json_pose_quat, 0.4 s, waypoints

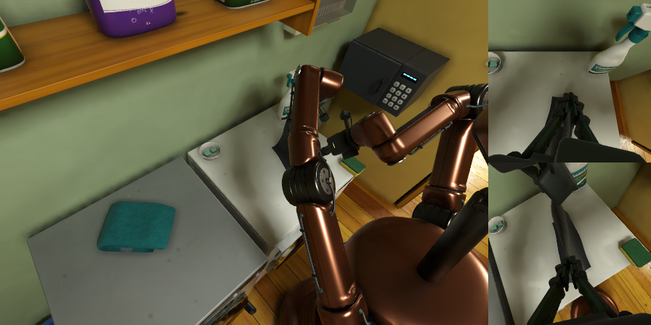R 540 -129 184, 41 -12 -90, -29 -96 0, 5. L 739 -190 184, 42 -13 -90, -31 -95 0, 6. Camera 330 475 842, 42 -43 -80, -65 -76 7
{"right": {"position": [0.540, -0.129, 0.184], "rotation": [0.031, 0.964, -0.145, 0.219], "gripper": 0.005}, "left": {"position": [0.739, -0.190, 0.184], "rotation": [0.034, 0.963, -0.151, 0.221], "gripper": 0.006}}

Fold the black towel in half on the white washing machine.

{"right": {"position": [0.538, -0.129, 0.229], "rotation": [0.032, 0.964, -0.146, 0.218], "gripper": 0.000}, "left": {"position": [0.737, -0.190, 0.228], "rotation": [0.032, 0.964, -0.151, 0.216]}}
